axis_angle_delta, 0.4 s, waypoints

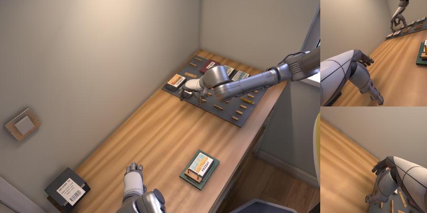R 537 -351 84, 2 0 -100, 95 -32 2, 75, tips 11 5 134, 26 97 135, 7 97 135, -11 44 71. L 610 86 67, 5 -33 -94, -53 79 -31, 104, tips 9 10 133, 25 -112 135, 6 -113 135, -11 -113 131. Base. Camera 342 416 956, 28 -60 -75, -94 -33 -9

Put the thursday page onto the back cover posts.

right position: 4.2 -14.6 -2.0; rotation: -0.64 -0.68 -0.36 0.4; gripper: 7.5; thumb: 0.0 0.0 0.0; index: 0.0 0.0 0.0; middle: 0.0 0.0 0.0; ring: 0.0 0.0 0.0
left position: 0.0 0.0 0.0
